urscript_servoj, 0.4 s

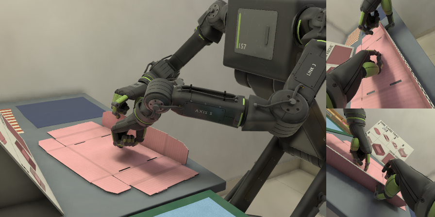R joints 24 37 -46 120 0 -56 48, 503 -109 55, 45 13 -88, 85 24 47, 28, tips 16 17 106, 16 76 108, 6 44 74, -10 40 66, -21 39 60. L joints 53 17 -52 72 72 -68 -40, 540 15 9, 1 -3 -100, -24 97 -3, 0, tips 33 -78 94, 29 -110 121, 5 -40 64, -10 -37 58, -22 -38 55. Torso joints 372. Base. Camera 981 828 438, -53 -79 -31, -84 54 3
servoj([0.4112, 0.6530, -0.7965, 2.0997, -0.0022, -0.9843, 0.8461]) # right
rq_move(182) # right
set_thumb([0.016, 0.017, 0.106]) # right
set_index([0.016, 0.076, 0.108]) # right
set_middle([0.006, 0.044, 0.074]) # right
set_ring([-0.010, 0.040, 0.066]) # right
set_little([-0.021, 0.039, 0.060]) # right
servoj([0.9180, 0.3026, -0.9150, 1.2546, 1.2629, -1.1785, -0.6985]) # left
rq_move(255) # left
set_thumb([0.033, -0.078, 0.094]) # left
set_index([0.029, -0.110, 0.121]) # left
set_middle([0.005, -0.040, 0.064]) # left
set_ring([-0.010, -0.037, 0.058]) # left
set_little([-0.022, -0.038, 0.055]) # left
set_torso([0.372])
set_base([0.000, 0.000, 0.0000])

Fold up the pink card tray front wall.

servoj([0.3972, 0.6611, -0.7941, 2.1134, -0.0088, -0.9854, 0.8502]) # right
rq_move(183) # right
set_thumb([0.016, 0.018, 0.106]) # right
set_index([0.016, 0.076, 0.107]) # right
set_ring([-0.011, 0.040, 0.066]) # right
set_little([-0.021, 0.040, 0.060]) # right
servoj([0.9200, 0.2980, -0.9276, 1.2462, 1.2525, -1.1877, -0.6975]) # left
set_thumb([0.034, -0.079, 0.095]) # left
set_index([0.030, -0.105, 0.123]) # left
set_ring([-0.010, -0.038, 0.058]) # left
set_little([-0.021, -0.038, 0.055]) # left
set_base([0.000, 0.000, 0.0002])
